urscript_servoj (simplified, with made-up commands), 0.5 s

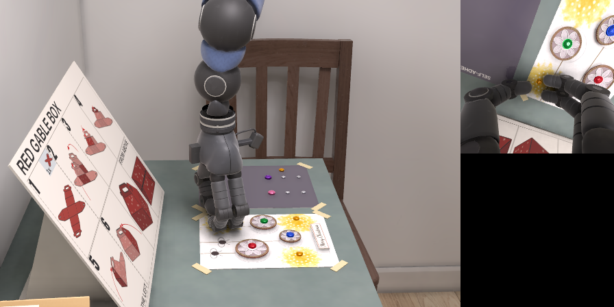R joints -46 123 15 110 -49 9 61, 633 -571 805, 0 0 -100, 35 94 0, 17, tips 0 -21 159, 15 19 160, -15 18 160. Torso joints 640. Base. Camera 1353 212 1426, -63 -66 -42, -73 69 1
servoj([-0.8104, 2.1454, 0.2598, 1.9120, -0.8610, 0.1631, 1.0679])
rq_move(227)
set_thumb([0.000, -0.021, 0.159])
set_index([0.015, 0.019, 0.160])
set_middle([-0.015, 0.018, 0.160])
set_torso([0.640])
set_base([0.000, 0.000, 0.0000])

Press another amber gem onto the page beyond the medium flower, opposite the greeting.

servoj([-0.8140, 2.1603, 0.2761, 1.9337, -0.8636, 0.1586, 1.1006])
rq_move(228)
set_thumb([0.000, -0.020, 0.159])
set_base([0.000, 0.000, 0.0001])
